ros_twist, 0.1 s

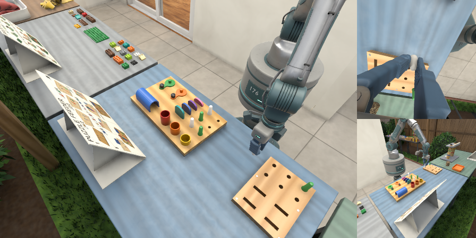R 489 201 119, -4 3 -100, -100 -1 4, 15. Base. Camera 948 294 729, -42 -47 -78, -76 65 1

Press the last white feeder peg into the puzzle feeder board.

twist: {linear: {x: 0.008, y: -0.270, z: 0.009}, angular: {x: 0.00, y: 0.00, z: 0.00}}
gripper: {position: 0.008}
cmd_vel: {linear: {x: 0.000, y: 0.000}, angular: {z: 0.00}}
